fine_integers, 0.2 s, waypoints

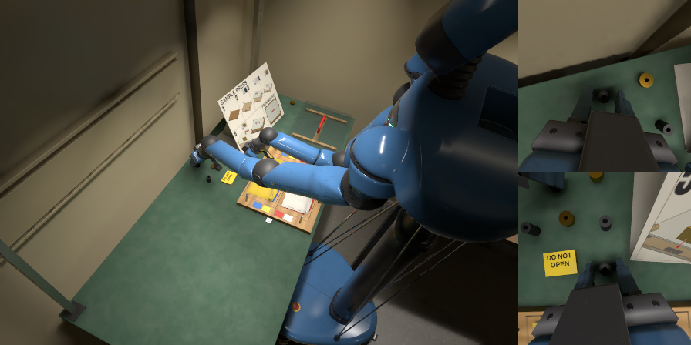R 605 -73 12, 45 12 -88, 26 -97 0, 42. L 767 52 12, 48 -13 -87, -26 -96 0, 42. Base. Camera 89 755 1069, 30 -59 -75, -84 -54 9
60520,-7277,1247,-29638,-3855,-7361,4182,76715,5161,1189,29437,-3956,7785,4219,0,0,0

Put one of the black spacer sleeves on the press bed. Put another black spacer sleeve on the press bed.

60520,-7277,47,-29623,-3854,-7402,4181,76715,5161,-11,29466,-3825,7838,4219,13,3,-2
